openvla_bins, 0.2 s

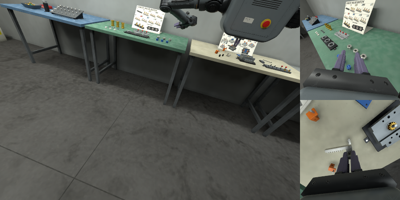R 946 -606 1386, -10 73 68, 70 54 -47, 12. L 284 -796 1342, -60 -25 76, 78 5 63, 29. Base. Camera 1232, 16 -76 -63

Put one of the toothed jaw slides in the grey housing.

161 138 117 135 116 112 0 128 128 128 128 128 128 78 128 128 128
